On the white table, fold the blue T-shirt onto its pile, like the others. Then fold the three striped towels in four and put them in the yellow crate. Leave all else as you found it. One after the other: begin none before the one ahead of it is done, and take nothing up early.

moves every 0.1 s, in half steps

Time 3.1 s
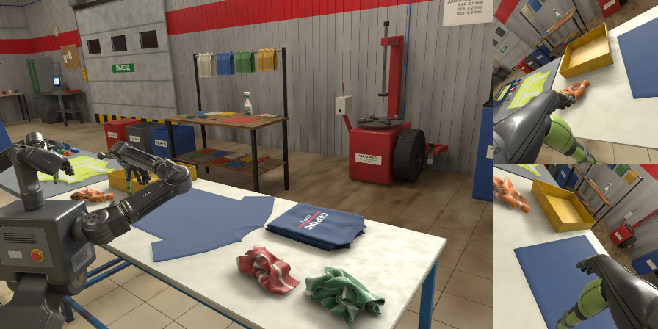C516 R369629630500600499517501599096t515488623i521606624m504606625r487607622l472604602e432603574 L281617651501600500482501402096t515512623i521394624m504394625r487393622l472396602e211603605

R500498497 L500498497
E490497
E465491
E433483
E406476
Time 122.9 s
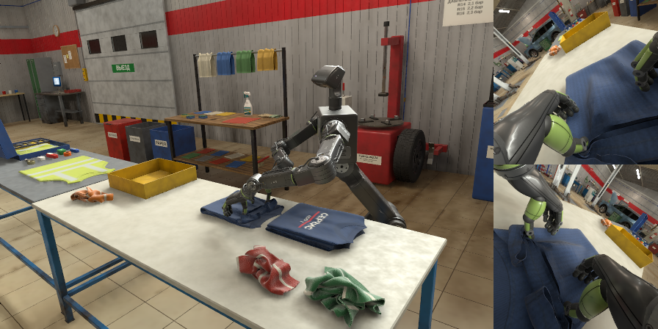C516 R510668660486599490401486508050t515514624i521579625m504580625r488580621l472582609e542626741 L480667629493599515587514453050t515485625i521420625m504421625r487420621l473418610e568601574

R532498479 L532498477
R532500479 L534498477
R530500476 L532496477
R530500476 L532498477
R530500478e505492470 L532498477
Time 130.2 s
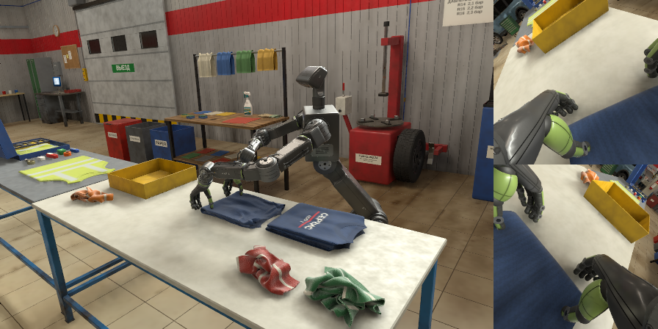C516 R476671697509598485409514538065t515507624i521587625m504587625r487588621l472589609e517613769 L440669662518598500581486443065t515493625i521414625m504413625r487412621l472411609e519612617

R502516500 L501516502
R502508500 L501508502
hold
Rm500501501
hold
Rt500506500i500494500m500495501r500495500l500496500 L504502499t500495500i500505500m500505501r500505500l500505500
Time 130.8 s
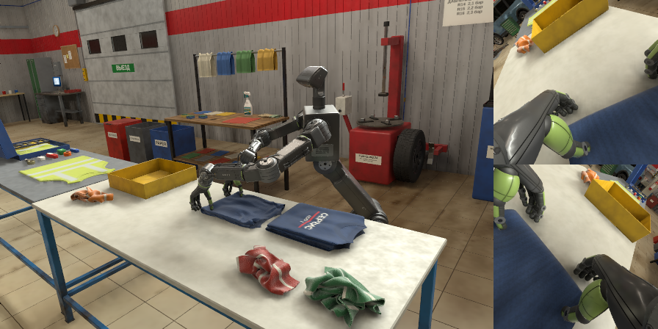C516 R476672697509599485408514538065t515506624i521587625m504586625r487588621l472589609e518614769 L439670663517599501581487442065t515494625i521414625m504414625r487412621l472411609e519613617

R506502501 L506502499
R508502500t500506500i500494500r500495500l500497500 L509502498i500505500m500505500r500505500l500504500
R508502500t500505500i500495500m500495500r500495500l500496500 L509502496t500496500i500505500m500505500r500505500l500504500
R508502500t500505500i500495500m500495500r500495500l500496500 L509502496t500496500i500505500m500505500r500505500l500505500
R508502500t500505500i500495500m500495500r500495500l500496500 L509502496t500496500i500505500m500505500r500505500l500504500
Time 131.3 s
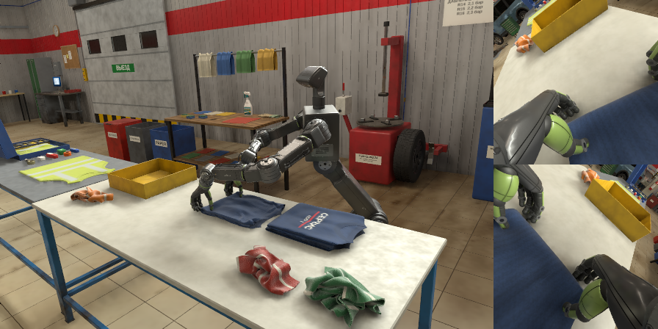C516 R477672696509599485408514538049t515513624i521577625m504578625r488579621l472581609e518614769 L441671662517599501581486442049t515487624i521423625m504422625r487421621l472420609e519613616

R508500500i500496500m500495500r500495500l500496500e499496498 Lt500496500i500505500m500505500r500505500l500504500
R508500500t500504500i500496500m500496500r500495500l500496500 L507500497t500496500i500505500m500504500r500505500l500505500
R509500498t500504500i500496500m500496500r500495500l500496500 L509500498t500496500i500505500m500504500r500505500
R508500500t500505500i500496500m500496500r500495500l500496500 L509498498t500495500i500505500m500504501r500505500l500505500
R508500500i500496500m500496500r500495500l500496500 L507498497t500495500i500505500m500504501r500505500l500505500
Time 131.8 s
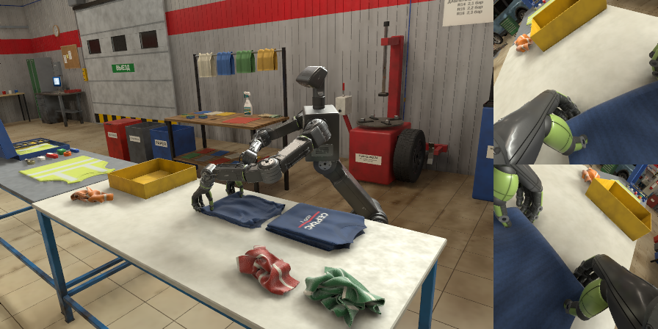C516 R478672696509598485408514538038t515519624i521571625m504572625r488571621l472575609e518614769 L442671661517598500581486443036t515481624i521431625m504429625r487429621l472427609e520613615

R506500499t500504500i500496500m500496500r500495500l500496500 L507500497t500495500i500505500m500505500r500505500l500505500
R506498499t500504500i500496500m500496500r500495500l500495500 L507500497t500495500i500505500m500505500r500505500l500505500
R506498499t500504500i500496500m500496500r500495500l500495500 L507498497t500495500i500505500m500505500r500505500l500505500
R506500499t500505500i500496500m500496500r500495500l500495500 L506498499t500495500i500505500m500505500r500505500l500506500
R509500498t500505500i500496500m500496500r500495500l500495500 L506500499t500494500i500505500m500505500r500505500l500506500
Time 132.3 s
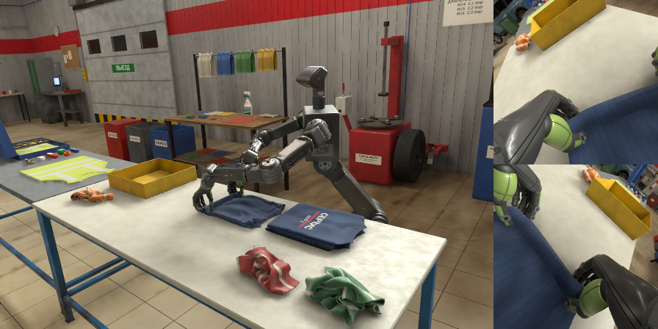C516 R479672695509598485409514538027t515523624i521565625m504565625r488563621l472567610e518614768 L443671660518598500581486442023t515475625i521438626m504437626r487437622l472436609e521613614

Rt500505500i500495500m500496500r500495500l500494500 L507500497t500494500i500506500m500505500r500505500l500506500
R506500499t500505500i500495500m500496500r500495500l501494500 L507498497t500493500i500506500m500506500r500505500l501506500
R508500500t500506500i500495500m500496500r500495500l501494500 L507500497t500493499i500507499m500506499r500505500l501506500
R509500498t499506500i500494500m500496500r500495500l500494500 L507500497t500492499i500508499m500506499r500505500l500506500
R506502499t499506500i500494500m500495500r500495500l500494500 L507500497t500494499i500507499m500506499r500505500l500506500
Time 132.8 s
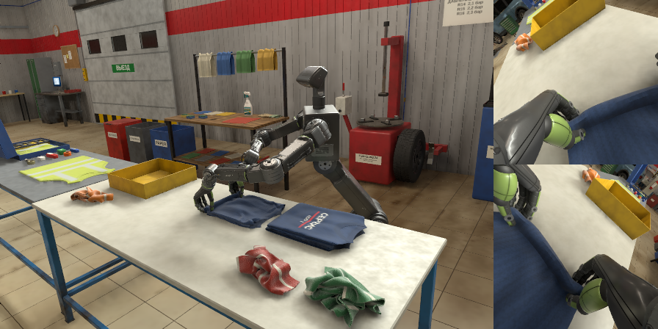C516 R481672695509598485408514538016t515529625i521560626m504559625r487555622l472558610e518614768 L444671659518598500581486443010t515470625i521445626m504444625r487445622l472445610e522612613

R508502500t500507499i500493499m500495500r500495500l500494500 L507500497t500498499i500507499m500505500r500506500l500506500
R508502500t500508499i500492499m500495500r500495500l500494500 L506500499i500508499m500505500r500506500l500505500
Rt500504499i500492499m500495500r500494500l500494499 Lm500506499r501506500
Ri500497499m500494500 Lm500506499
Rt500503499m500493499 L502500499t501482496i499508497m500504498
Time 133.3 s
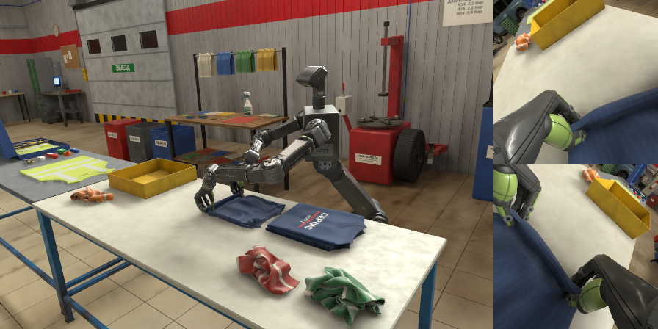C516 R481672694509598485409514538011t515529625i521556627m504553627r487549623l472549609e518615768 L445671659518598500581486443008t515473625i522451625m504450626r488452622l472451610e523612612

Rm500493499 Lt502467489i498515494m500507496
Rt500513497i499492498m500496498 Lt504458482i497520490m501510494
Rt502527491i499484495m501494496 L502500500
Rt504538483i498478490m501490493 Li500520490
R503502503t504539482i498478490m501489494 Lt504461481i498521489m500511494r500501499
